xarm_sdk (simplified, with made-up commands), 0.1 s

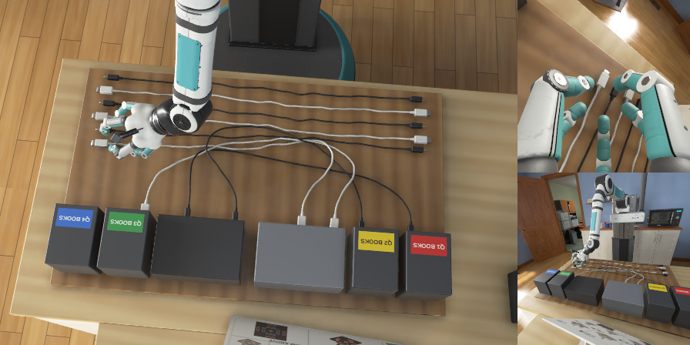R 571 -321 81, 0 -72 -69, -95 22 -22, 51, tips 0 -33 147, 32 -10 147, 20 27 146, -20 27 147, -32 -10 147. Base. Camera 1075 31 1412, -31 -2 -95, -7 100 0
arm.set_servo_cartesian([570.7, -321.5, 81.1, -162.5, -43.4, -115.0])
arm.set_gripper_position(273)
arm.move_thumb(0.0, -33.4, 146.8)
arm.move_index(31.5, -10.5, 146.6)
arm.move_middle(19.7, 27.1, 146.5)
arm.move_ring(-19.7, 26.8, 146.8)
arm.move_little(-31.6, -10.0, 146.8)
base.move(0.0, 0.0, 0.0)

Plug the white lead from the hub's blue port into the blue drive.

arm.set_servo_cartesian([569.6, -346.4, 73.8, -161.9, -43.3, -114.4])
arm.set_gripper_position(274)
arm.move_thumb(0.0, -33.9, 146.9)
arm.move_index(32.0, -10.4, 146.8)
arm.move_middle(19.6, 26.8, 146.6)
arm.move_ring(-19.6, 26.5, 146.7)
arm.move_little(-31.9, -10.5, 146.7)
base.move(0.2, 0.0, 0.0)
